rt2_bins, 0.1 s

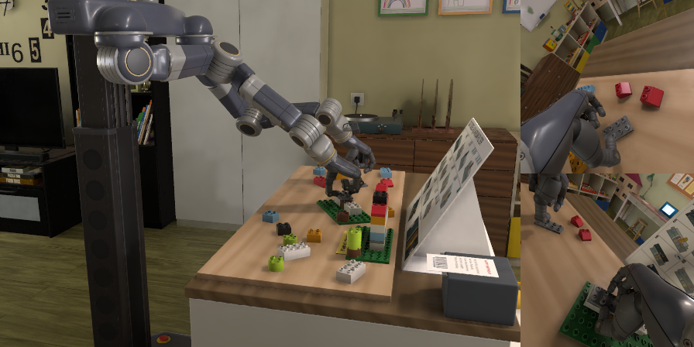R 549 107 43, -2 15 -99, 89 46 5, 15, tips 17 25 106, 17 68 109, 6 43 68, -10 41 61, -21 40 55. L 566 350 46, -1 0 -100, -73 -68 1, 23, tips 17 -20 106, 17 -73 107, 6 -44 74, -10 -40 65, -22 -39 59. Base. Camera 716 -1288 456, -27 93 -24, 96 28 -1

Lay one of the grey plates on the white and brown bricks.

0 128 128 128 128 128 128 210 128 126 128 128 129 128 128 128 128 128 128 128 128 128 128 128 128 121 128 128 128 198 127 127 128 128 130 128 128 128 128 128 128 128 128 128 128 128 128 128
